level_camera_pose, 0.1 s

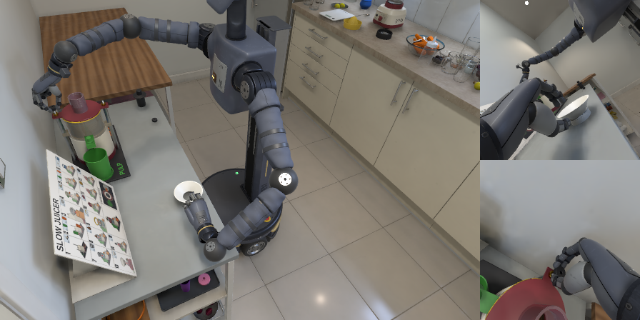R -678 691 971, -3 100 -1, -89 -3 -45, 15, tips 15 31 124, 23 57 125, 6 64 125, -10 43 56, -22 42 51. L -129 915 708, -36 59 72, 26 81 -53, 30, tips 15 -24 124, 23 -69 126, 6 -69 125, -10 -40 66, -21 -39 60. Base. Camera 1718, 3 69 72, 100 -4 0
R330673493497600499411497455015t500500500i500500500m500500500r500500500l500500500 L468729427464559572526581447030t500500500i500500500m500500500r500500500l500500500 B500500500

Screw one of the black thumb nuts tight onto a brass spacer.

R330673493497600499411497455000t500515495i499498499m500488495 Lt500500499l500500501
